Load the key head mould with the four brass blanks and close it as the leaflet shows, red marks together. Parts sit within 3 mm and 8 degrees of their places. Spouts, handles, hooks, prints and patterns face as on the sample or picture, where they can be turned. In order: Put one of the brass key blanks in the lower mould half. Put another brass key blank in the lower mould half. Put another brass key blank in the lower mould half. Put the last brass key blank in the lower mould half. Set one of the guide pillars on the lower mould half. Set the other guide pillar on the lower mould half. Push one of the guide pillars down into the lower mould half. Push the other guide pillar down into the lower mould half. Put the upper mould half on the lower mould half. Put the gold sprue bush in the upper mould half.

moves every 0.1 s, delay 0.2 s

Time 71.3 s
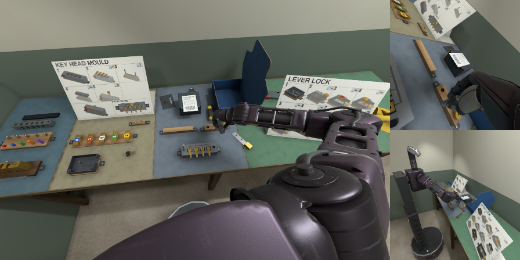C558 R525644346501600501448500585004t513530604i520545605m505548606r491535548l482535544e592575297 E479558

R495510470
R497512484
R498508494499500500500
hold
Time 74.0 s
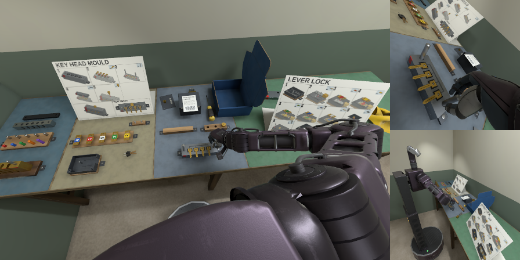C558 R522651327499600502448498585018t513525604i521554605m506554605r492535551l482533546e594579292 E479558

R499484500r500500502
R499478500m500502500l500500501
R498477501504502502500r500500501l500500501
R497480503510504505500
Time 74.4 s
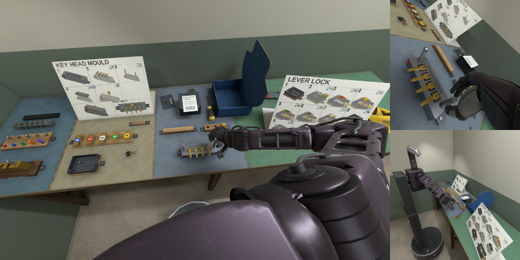C558 R521647327499600502448498585025t513521604i520559605m506558605r492534555l482532549e595577292 E479558

R495488504516507508500
R495495506519508509500
R494500506520508510500
R494501506519507509500
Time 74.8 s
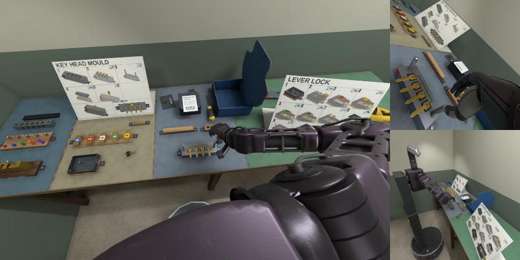C558 R520640329492598516454482587026t513521604i520559605m506559605r492534555l482532550e597576291 E479558

R494502504516506508500
R496501503512505506500
R497501502508503504500
hold
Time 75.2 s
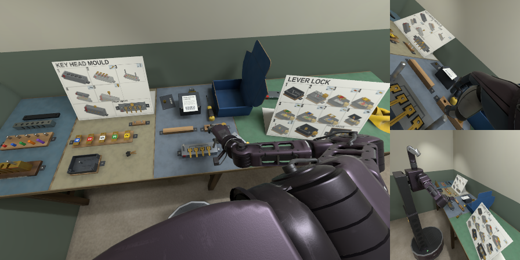C558 R518640332484591539465458584026t513521604i520559605m506559605r492534556l482532550e596583286 E479558

hold
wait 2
Rt503501501i501503501m500501500
Rt524512498i502517501m500511503r500499504l500500501
Rt540529488i502538494m500535502r499508529l500500512
